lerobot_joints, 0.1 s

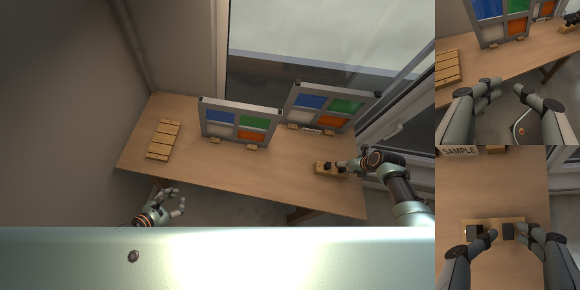R joints 1 38 62 43 -51 84, 449 -560 883, 31 -8 -95, -21 -98 1, 31, tips 0 -25 145, 12 23 147, -12 24 146. L joints -47 3 118 51 -35 20, 297 141 975, 64 -45 -62, -62 -78 -7, 18, tips 0 18 145, 12 -17 146, -12 -17 146. Torso joints 940. Base. Head 0 61. Camera 117 -1 1684, 49 0 -87, 0 -100 0
{"right_j1.pos": 1.4, "right_j2.pos": 37.8, "right_j3.pos": 62.0, "right_j4.pos": 42.6, "right_j5.pos": -50.7, "right_j6.pos": 83.6, "right_grip.pos": 25, "right_thumb_x.pos": 0.0, "right_thumb_y.pos": -24.9, "right_thumb_z.pos": 145.1, "right_index_x.pos": 11.5, "right_index_y.pos": 23.1, "right_index_z.pos": 146.8, "right_middle_x.pos": -11.5, "right_middle_y.pos": 23.5, "right_middle_z.pos": 146.5, "left_j1.pos": -46.9, "left_j2.pos": 3.0, "left_j3.pos": 118.4, "left_j4.pos": 51.1, "left_j5.pos": -35.3, "left_j6.pos": 19.6, "left_grip.pos": 14, "left_thumb_x.pos": 0.0, "left_thumb_y.pos": 18.2, "left_thumb_z.pos": 145.1, "left_index_x.pos": 11.5, "left_index_y.pos": -16.8, "left_index_z.pos": 146.1, "left_middle_x.pos": -11.5, "left_middle_y.pos": -16.9, "left_middle_z.pos": 146.2, "t1.pos": 940.3, "forward.pos": 0.0, "left.pos": 0.0, "turn_left.pos": 0.0, "pan.pos": -0.1, "tilt.pos": 60.9}

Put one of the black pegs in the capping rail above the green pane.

{"right_j1.pos": 2.8, "right_j2.pos": 36.7, "right_j3.pos": 59.3, "right_j4.pos": 42.1, "right_j5.pos": -49.5, "right_j6.pos": 82.1, "right_grip.pos": 17, "right_thumb_x.pos": 0.0, "right_thumb_y.pos": -21.9, "right_thumb_z.pos": 144.1, "right_index_x.pos": 11.5, "right_index_y.pos": 20.1, "right_index_z.pos": 145.8, "right_middle_x.pos": -11.5, "right_middle_y.pos": 20.5, "right_middle_z.pos": 145.5, "left_j1.pos": -47.0, "left_j2.pos": 3.0, "left_j3.pos": 118.4, "left_j4.pos": 51.2, "left_j5.pos": -35.2, "left_j6.pos": 19.5, "left_grip.pos": 14, "left_thumb_x.pos": 0.0, "left_thumb_y.pos": 18.3, "left_thumb_z.pos": 145.1, "left_index_x.pos": 11.5, "left_index_y.pos": -16.9, "left_index_z.pos": 146.1, "left_middle_x.pos": -11.5, "left_middle_y.pos": -17.0, "left_middle_z.pos": 146.1, "t1.pos": 940.3, "forward.pos": 0.0, "left.pos": 0.0, "turn_left.pos": 0.0, "pan.pos": -0.1, "tilt.pos": 60.9}
